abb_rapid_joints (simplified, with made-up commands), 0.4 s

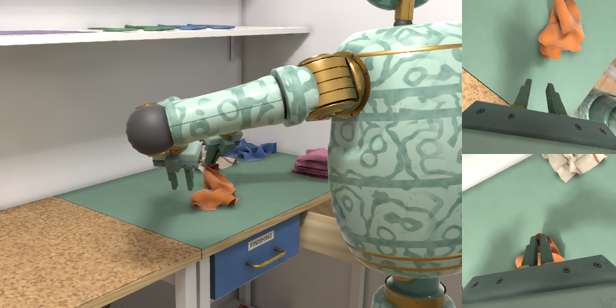R joints 77 -10 -75 54 58 -93 95, 640 67 907, 57 -4 -82, -7 -100 1, 7. L joints 73 60 -75 106 99 -72 12, 516 250 900, 26 -33 -91, -79 -62 0, 30. Torso joints 307. Base. Camera -598 1001 1312, 75 -61 -24, -63 -78 0
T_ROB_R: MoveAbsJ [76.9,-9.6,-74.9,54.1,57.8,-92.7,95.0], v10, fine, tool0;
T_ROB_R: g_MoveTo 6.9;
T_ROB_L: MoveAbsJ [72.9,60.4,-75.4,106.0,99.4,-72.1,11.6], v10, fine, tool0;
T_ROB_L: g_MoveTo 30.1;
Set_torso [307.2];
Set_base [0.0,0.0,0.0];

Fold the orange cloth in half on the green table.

T_ROB_R: MoveAbsJ [77.3,-17.5,-77.6,31.7,51.0,-73.1,83.1], v300, fine, tool0;
T_ROB_R: g_MoveTo 5.5;
Set_base [0.1,-0.1,0.0];
